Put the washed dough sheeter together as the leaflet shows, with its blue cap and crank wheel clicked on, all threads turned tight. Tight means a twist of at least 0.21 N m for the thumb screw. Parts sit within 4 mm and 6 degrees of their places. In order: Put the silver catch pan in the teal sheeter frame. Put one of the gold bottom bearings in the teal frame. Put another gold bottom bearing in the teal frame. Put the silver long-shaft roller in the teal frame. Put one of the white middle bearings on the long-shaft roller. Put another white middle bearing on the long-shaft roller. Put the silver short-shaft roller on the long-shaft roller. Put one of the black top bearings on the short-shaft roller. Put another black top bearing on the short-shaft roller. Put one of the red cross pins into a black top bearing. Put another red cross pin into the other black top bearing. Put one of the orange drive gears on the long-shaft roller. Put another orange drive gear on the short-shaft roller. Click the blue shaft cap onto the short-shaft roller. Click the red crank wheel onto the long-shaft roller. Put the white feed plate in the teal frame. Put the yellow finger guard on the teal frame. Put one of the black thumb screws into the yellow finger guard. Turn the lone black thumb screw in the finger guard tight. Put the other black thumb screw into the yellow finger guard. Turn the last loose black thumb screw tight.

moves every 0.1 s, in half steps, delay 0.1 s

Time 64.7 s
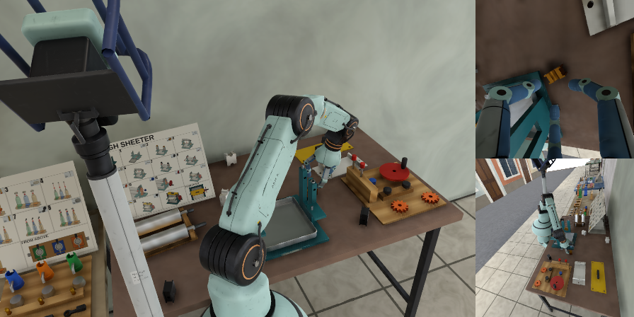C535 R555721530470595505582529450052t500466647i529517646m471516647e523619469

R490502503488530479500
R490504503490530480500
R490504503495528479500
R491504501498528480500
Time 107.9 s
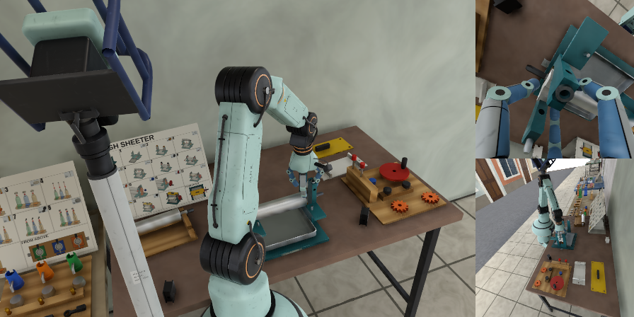C535 R539704501505600502405506470056t500464647i531518647m469518647e497588444

R500414500
R501406502
R497414510500502500500
R485444540500514500500
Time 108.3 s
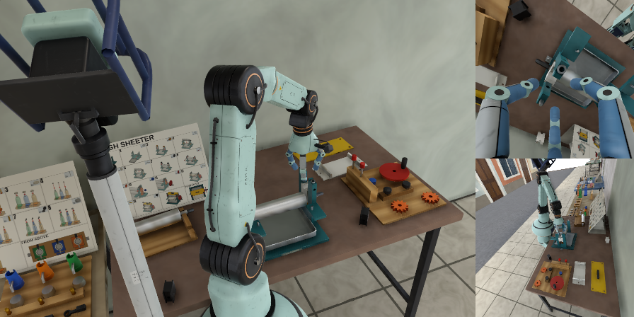C535 R539686501506600502405506470058t500463647i532518647m468519646e492584436

R472476574502524499500
R465504592503530498500
R463522593505532497500
R464532590508530497500
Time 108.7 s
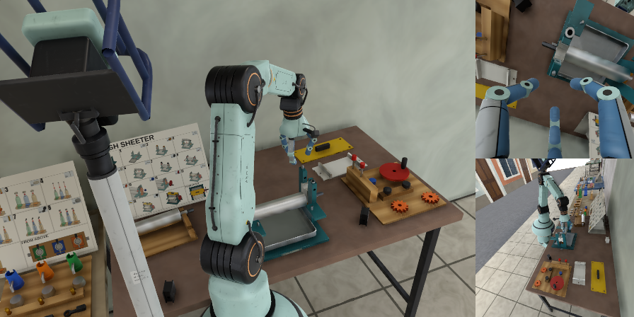C535 R533682517508600503401508488058t500463647i532518647m468519646e492586441

R464536590509530499500
R464538590509530499500
R468536579509528499500
R482522547507516500500
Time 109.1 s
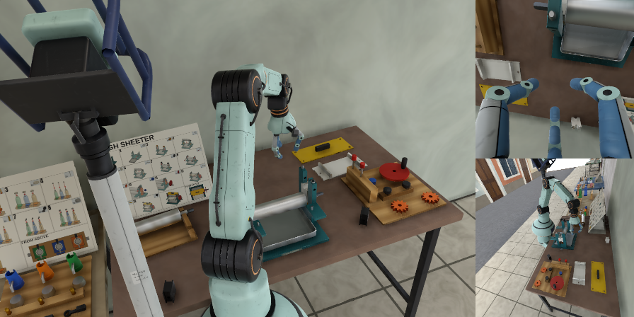C535 R525689536510599506401510511058t500463647i532518647m468519646e492594455

R494508516
R500500500
hold
R500500500500500500500
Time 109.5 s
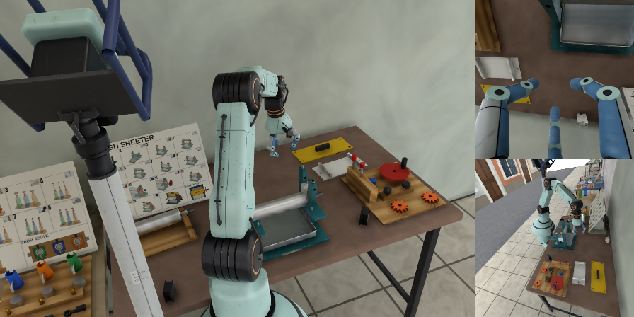C535 R524691540510599507402509516058t500463647i532518647m468519646e492597459

B500495500
B501487500
B501479500
B501473500
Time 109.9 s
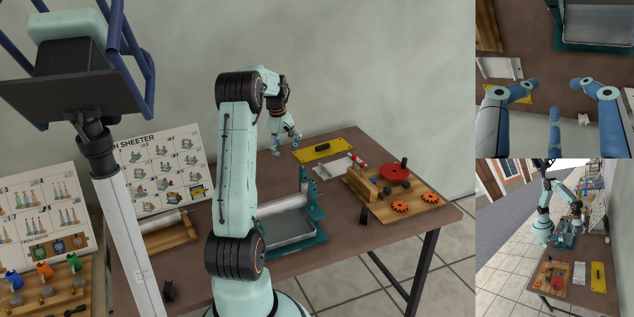C535 R526691541511599507402509516058t500463647i532518647m468519646e494597459

B501470501
B501470501
B501472500
B501476500
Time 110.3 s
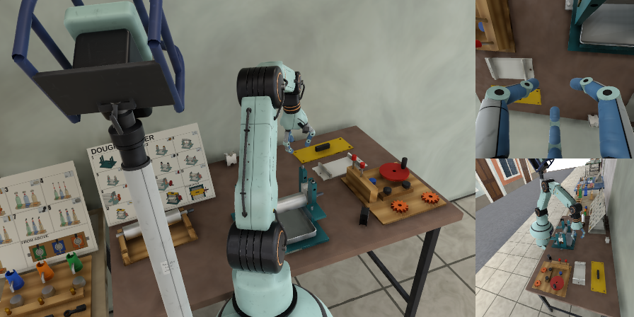C535 R539691546510599507402509516058t500463647i532518647m468519646e506597464

B501483500
B501491500
hold
hold
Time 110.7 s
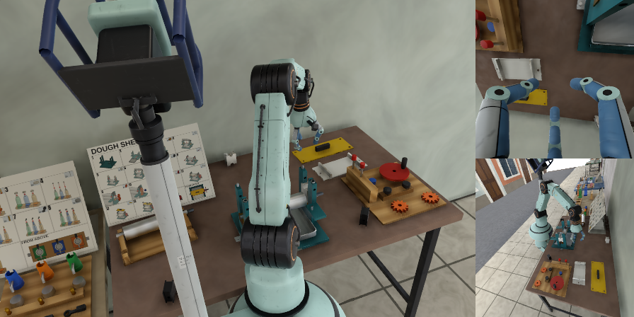C535 R545691548510599507402509516058t500463647i532518647m468519646e514597466

hold
hold
hold
hold
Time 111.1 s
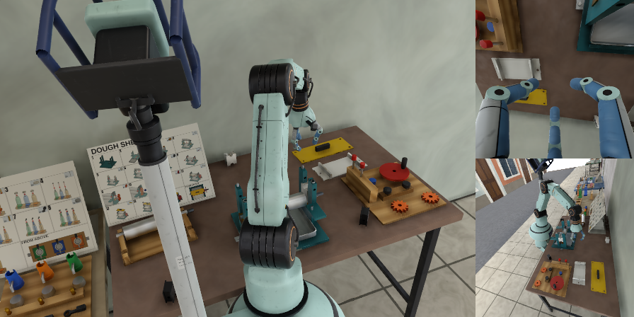C535 R545691548510599507402509516058t500463647i532518647m468519646e513597466

hold
R464514521503512500500
R427526542507524500500
R411530551508528501500
R413532550508528501500
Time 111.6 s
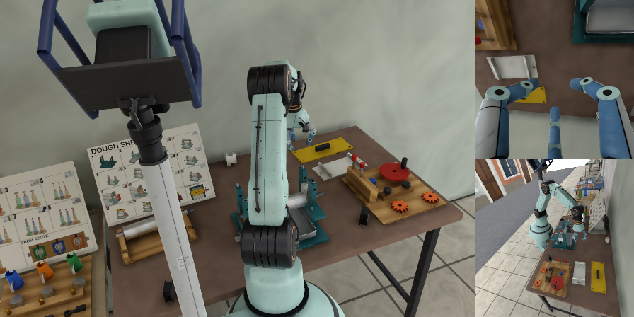C535 R537694553511599509404509525058t500463647i532518647m468519646e511599469

R414532552510528503500
R413532550510528503500
R413530550511526505500
R413530550511526505500
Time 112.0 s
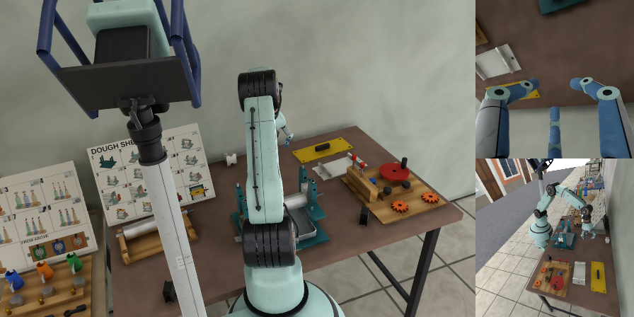C535 R518701564512598513411505545058t500463647i532518647m468519646e504605476

R416530551511528505500
R416530551512528506500
R416530551512528506500
R413532550511528509500
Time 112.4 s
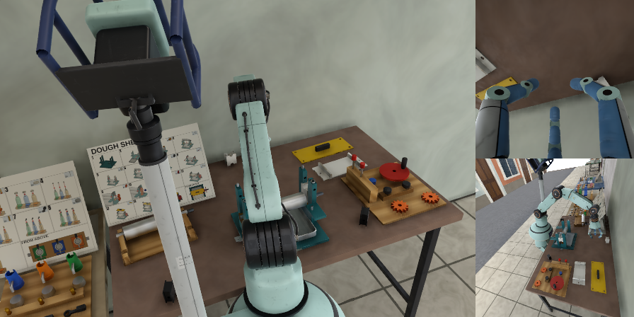C535 R499707575512598518422498563058t500463647i532518647m468519646e496614483

R413532550511526509500
R416530551511526509500
R422528546511524509500
R431526542510522510500
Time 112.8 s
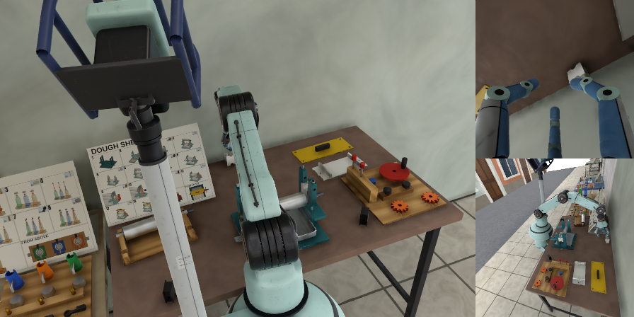C535 R480714586510597523437489577058t500463647i532518647m468519646e488627490

R452518529507516507500
R476510515505508504500
R489502505
hold
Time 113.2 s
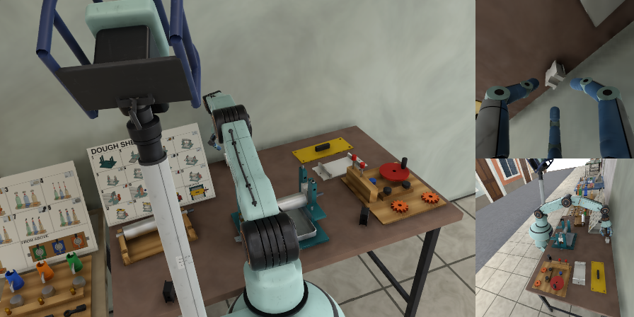C535 R469718593509596526448482583058t500463647i532518647m468519646e483637494

R500500500500500500500
hold
hold
R500524510500504500500
R498548518500508500500
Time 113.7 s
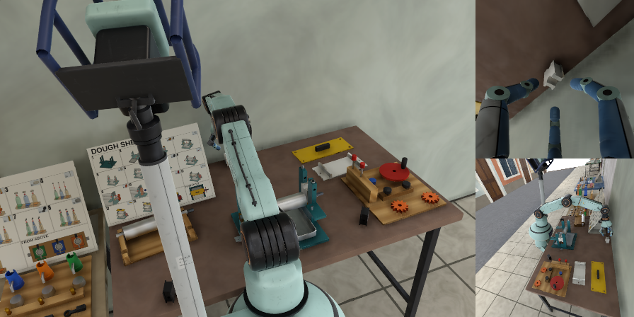C535 R469718593509596527449481584058t500463647i532518647m468519646e483637494

R500558520500506500500
R503552515
R505540511
R503528508
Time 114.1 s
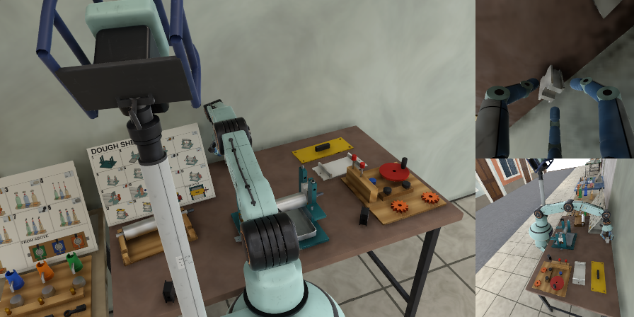C535 R469730597510596526452482586058t500463647i532518647m468519646e482650498

R501514504
hold
hold
R500500500
Rt500507500i494497500m505497500
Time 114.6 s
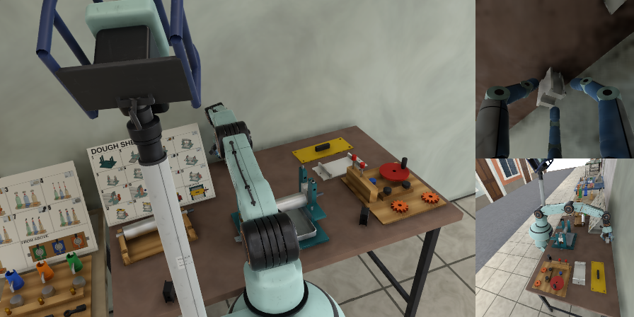C535 R469733598510596526452481586058t500463647i532518647m468519646e482653499

Rt500513500i489494500m510494500
Rt500513500i489494500m510494500
Rt500511500i489494500m510494500
Rt500501499i499499499m501499500
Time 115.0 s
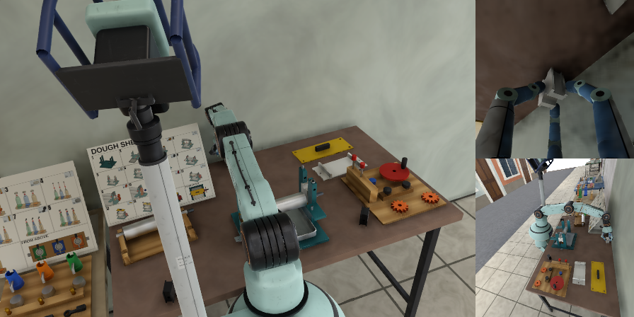C535 R469733598510596526452481586039t500474647i524514647m475514647e482653499

Rt500505497i494495496m505496497
Rt500511495i488492493m511493494
Rt500515494i484490492m515491492
Ri488491494m511492495
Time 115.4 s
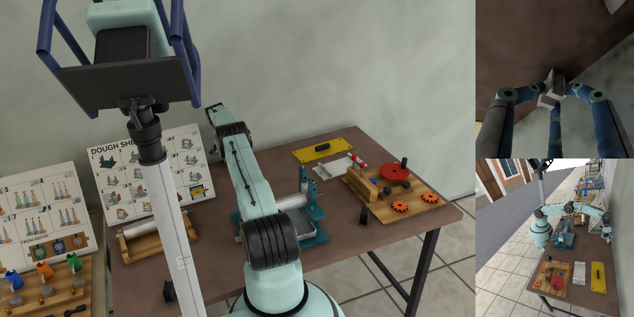C535 R469733598510596526452481586028t500475647i516512645m482512644e482653499

Rt500516494i492490496m506492497
Ri497491497m503492498
Rt500515494i497490498m503491498
hold
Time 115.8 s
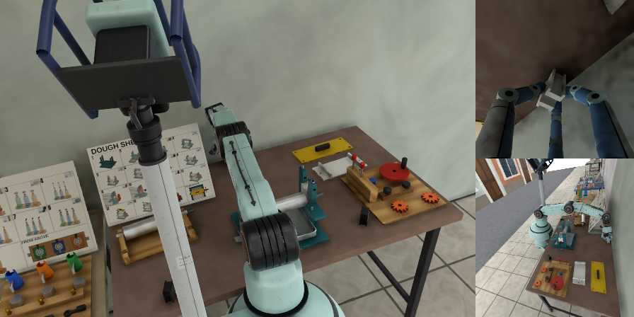C535 R469733598510596526452481586024t500476647i512511644m486512644e482653499

R500496500i498489497m503490497
R500474500
R503450498
R513436483499492498500i499489497m502490497
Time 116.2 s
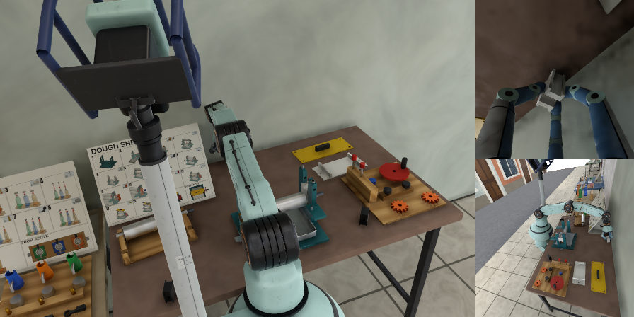C535 R469729598510596527452481585024t500475647i512511644m485511644e482652498

R523430466496480498500
R514418451495472496500
R497412441495468496500t500516493i500488497m501490498
R485410437494466495500
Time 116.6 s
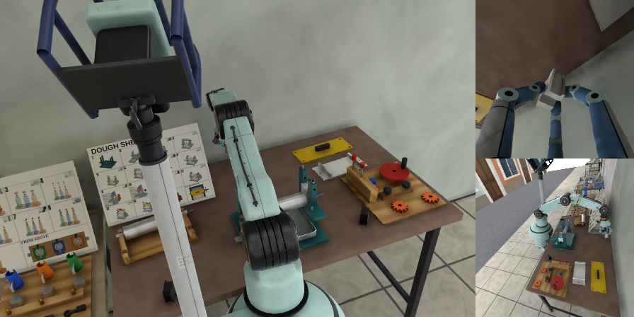C535 R472713590507596526438484577024t500475647i513510644m485511644e485633493

R482406441494464495500m500490498
R487404455495464496500
R493412470495468496500t500517492i501489498m499490498
R497444485496480498500
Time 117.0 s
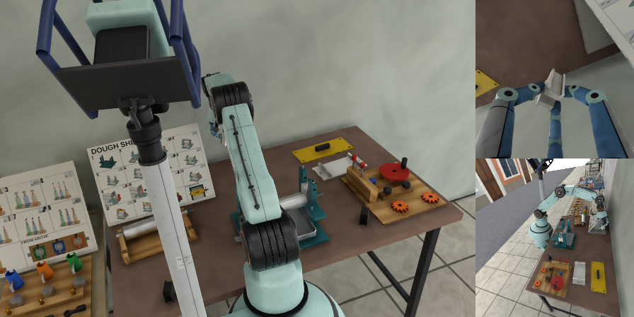C535 R469692578504597525420488558024t500474647i513510644m485510644e486614481

R498482497
hold
hold
B499500500
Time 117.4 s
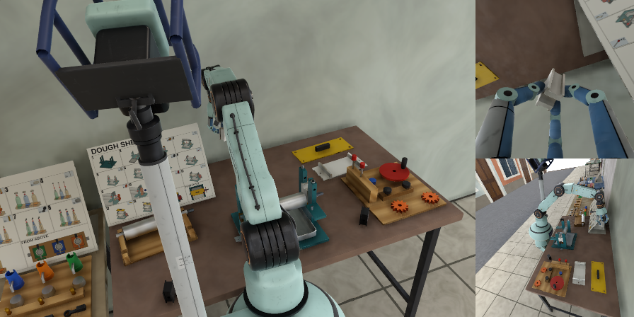C535 R469688577503597524417490554024t500474647i513509644m485510644e486611479

B490500500
B475499500
B461499500
B454498500
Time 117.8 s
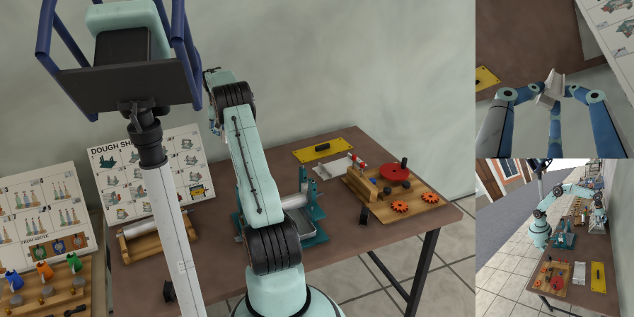C535 R471689572503597523417490554024t500474647i513510644m485510644e488611475

B455498501
B464498501
B480499500
hold
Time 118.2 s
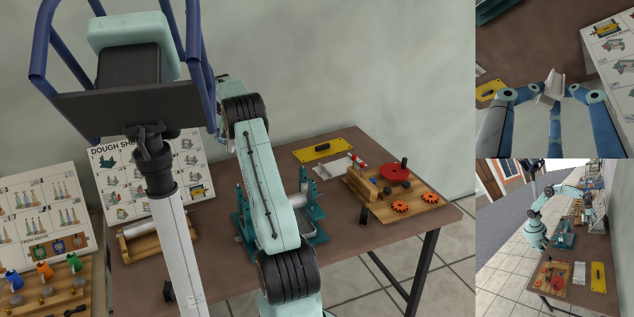C535 R477687555503597524416489554024t500474647i513509644m485510644e494611457

hold
hold
hold
hold
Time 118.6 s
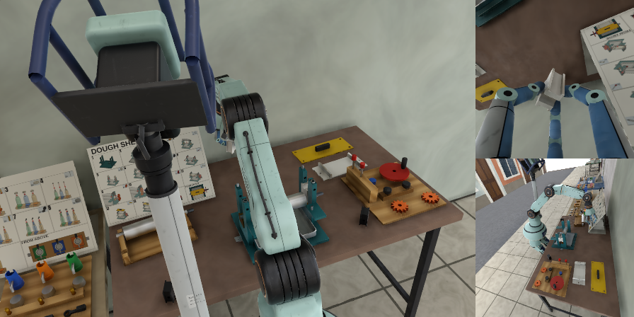C535 R477688555503597524417490554024t500474647i513509644m485510644e495611456

hold
hold
R503472470499488498500
R508444435498476497500
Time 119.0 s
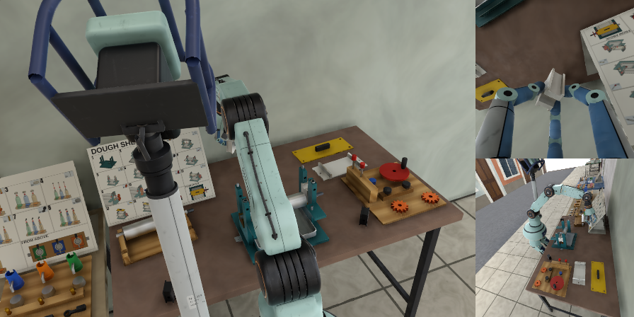C535 R477688554503597523416490553024t500474647i513509644m485510644e495611456

R510442411498470497500
R511460406498468497500
R510472404498466497500
R511476401497464495500
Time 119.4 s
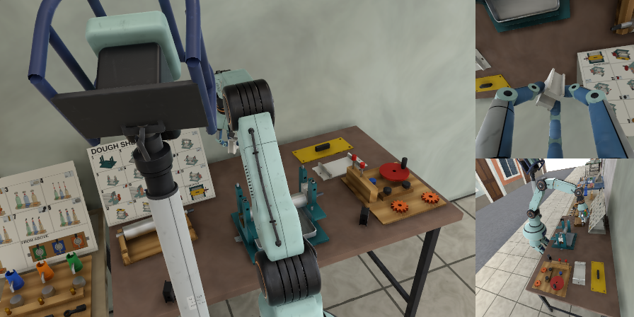C535 R479677535500597524406492533024t500474647i513509644m485510644e498596441

R512480400497464495500
R512484400497464495500
R512490400497464495500
R512492400498464497500
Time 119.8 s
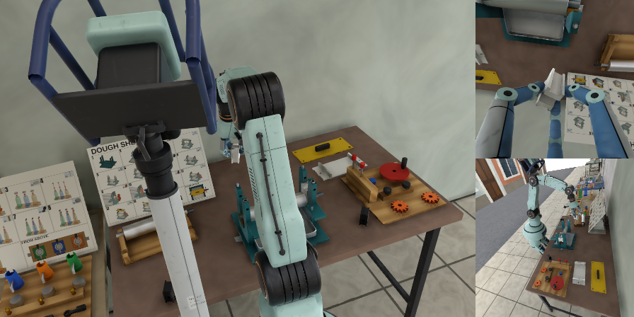C535 R481673513497597523400496506024t500474647i513509644m485510644e502584422

R511498399498464497500
R512504400497466495500
R510518414498470497500
R507530431498476497500
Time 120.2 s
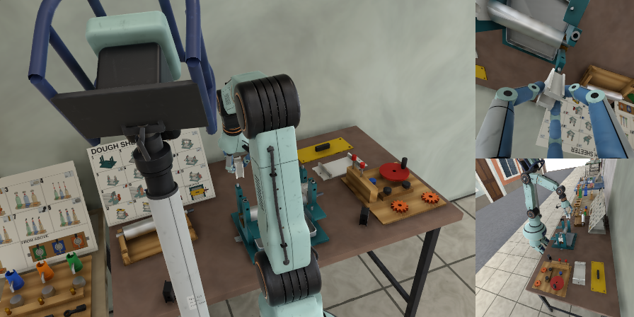C535 R484673492495598521402499480024t500474647i513509644m485510644e507578403

R505526455498484497500
R501514474499492498500
R502504489500496500500
hold
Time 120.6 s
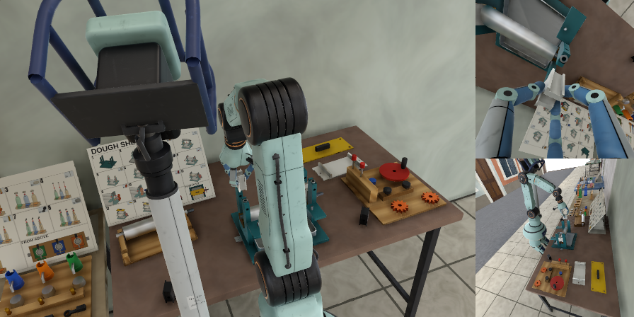C535 R484678483494598520405500470024t500474647i513509644m485510644e509577396

R500500500
hold
hold
hold
hold
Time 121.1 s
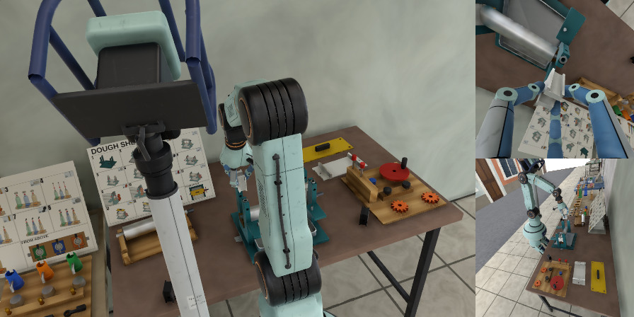C535 R484678483494598520405500469024t500474647i513509644m485510644e509577396

R500514503499502498500
R500526503500504497500
R500526503
R500518500
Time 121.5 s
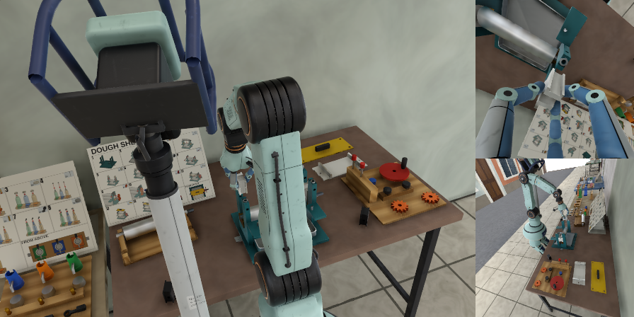C535 R484681483495598520404501471024t500474647i513509644m485510644e509577398

R500516500
R500518500
R500518500
R500518500
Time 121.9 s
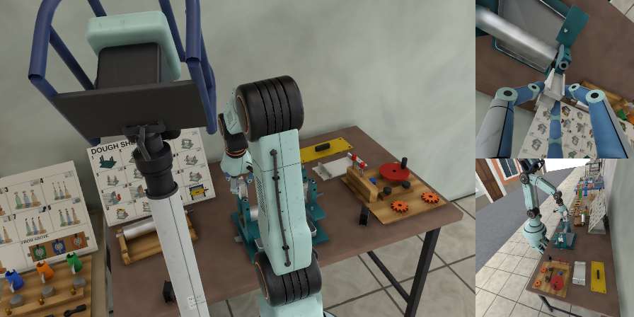C535 R484685483495598520404501471024t500474647i513509644m485510644e508578400

R500526500
R500538500499500498500
R500546500492500496500
R498550501484500494500
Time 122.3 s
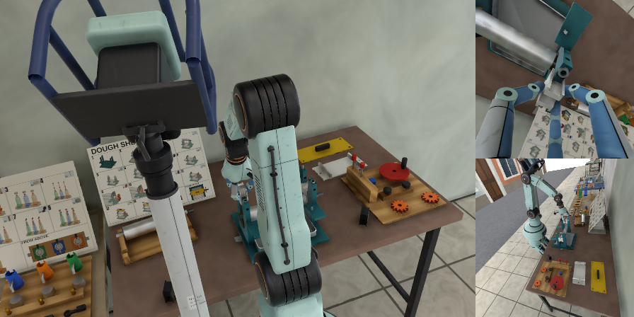C535 R484692483496598519404502471024t500474647i513510644m485510644e507578403

R500552503478500494500
R500552503478500494500
R498546501484500494500
R500536500489500495500
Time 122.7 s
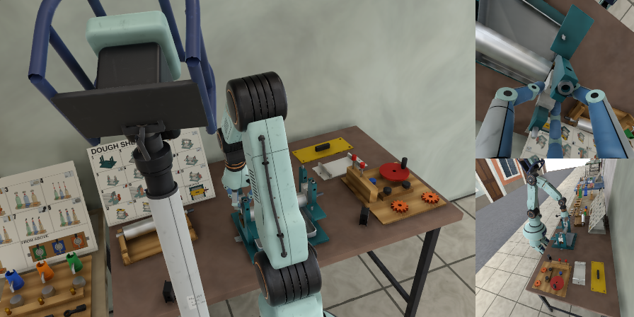C535 R484702484500600506404502471024t500474647i514510645m485510643e503582417

R500528500493500497500t500518492m498491500
R500522500
R500512497
R500504497
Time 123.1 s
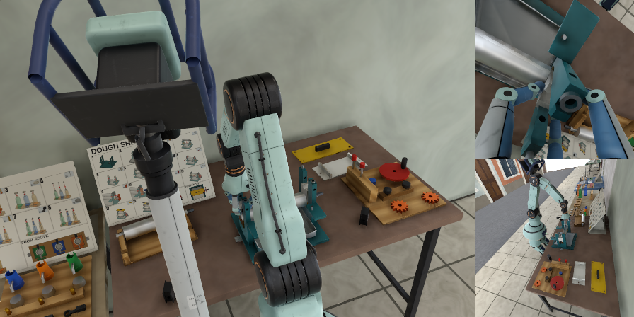C535 R484709484502600501404502470024t500474647i514510645m485510644e501585424

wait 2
Rt500509497i499496499m500496500
Rt500499500i500499500m501500500
Rt500498500i502501500m498501500
R500502500t500496500i504502500m496502500
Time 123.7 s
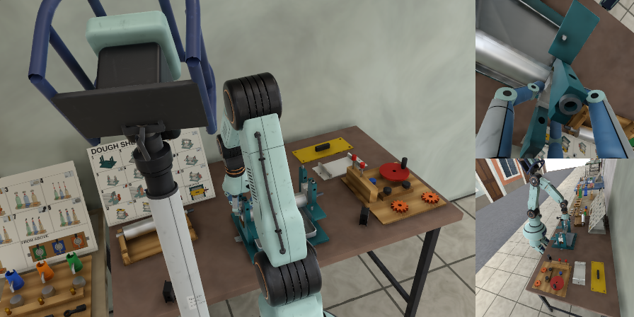C535 R484709484502600501404502470026t500473647i514511645m485511644e501585424

Rt500493500i512505501m491504501
Rt500493500i514506501m488504502
Rt500493500i509504501m492503502
Ri504501501
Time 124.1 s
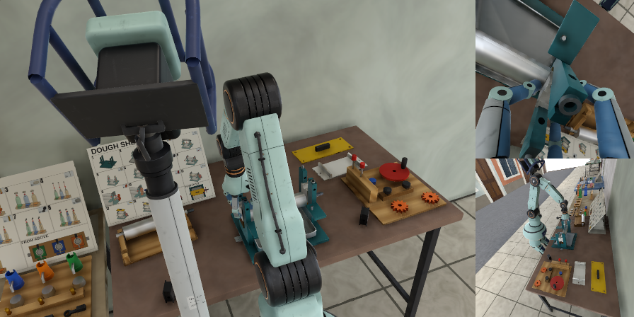C535 R484709484502600501404502471045t500467646i525516646m476515645e501586424

Rt500497500m498501501
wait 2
Rt500500501
Rt500501501
Rt500502500
R498502501t500502500
hold
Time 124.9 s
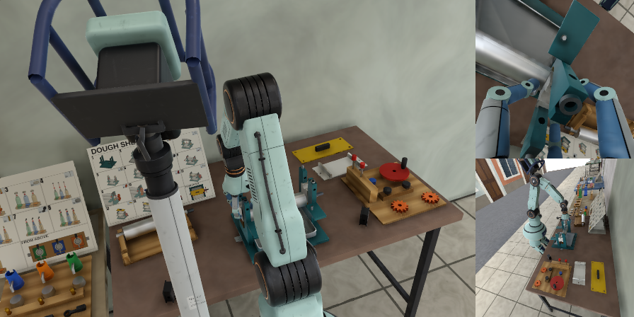C535 R484709484502600501404502471050t500464647i527516647m473516647e501586424

Rt500502500
hold
R500498500t500495500i506504500m493504500
R500476500t500480499i517510500m483509500
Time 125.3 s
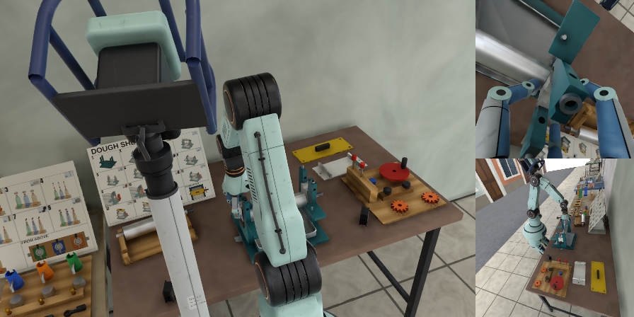C535 R484709484502600501404502471050t500465647i527516647m473516647e501586424

R500450500t500478499i519511500m481511500
R500426500t500487500
R500408500
R498400501
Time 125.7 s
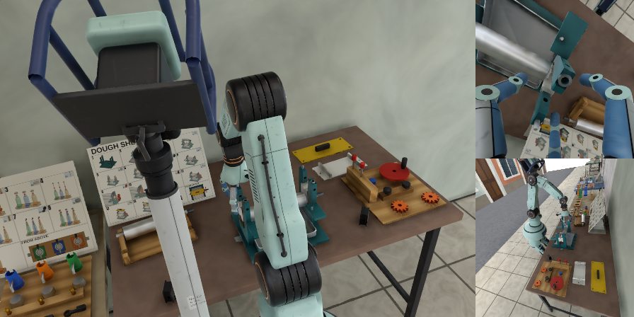C535 R484697484502600501404502471092t500444647i546527647m454527647e503583418

R492406503498502501500
R469432508498516501500
R443460514500530500500
R428492517499536498500
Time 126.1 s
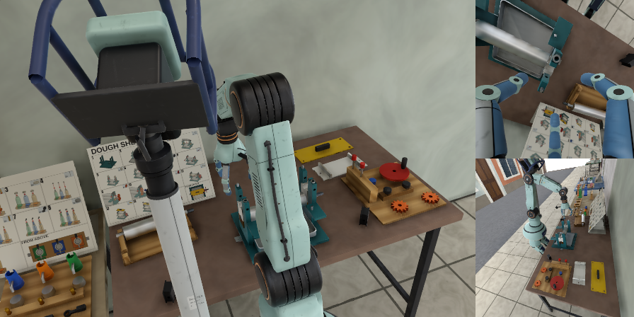C535 R480679485501600501402502479094t500445647i547527647m453528647e505580409

R424514518498538501500
R426526516500538503500
R426532516501538502500
R426536516500538500500
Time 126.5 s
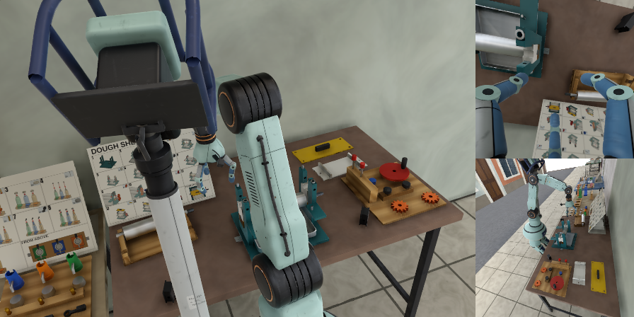C535 R463682488502600500400502507094t500445647i547527647m453528647e500583417

R426538516500538500500
R426540516501538502500
R424542515501538502500
R424544515501538502500
